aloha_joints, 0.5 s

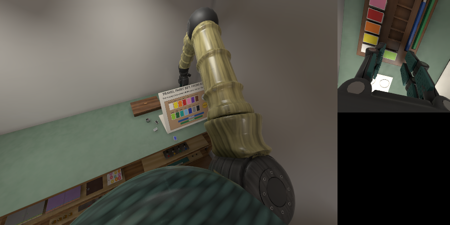R joints 119 25 -16 74 -6 -40 75, 786 -663 58, -2 -12 -99, -99 16 0, 44. Torso joints 659. Base. Head -33 48. Camera 117 -46 726, 56 -37 -74, -55 -83 0
[2.074, 0.433, -0.284, 1.294, -0.106, -0.694, 1.306, 0.39, 0.659, 0.000, 0.000, 0.000, -0.584, 0.832]

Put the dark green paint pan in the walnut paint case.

[2.182, 0.387, -0.220, 1.546, -0.097, -0.589, 1.242, 0.40, 0.659, 0.000, 0.000, 0.000, -0.583, 0.831]
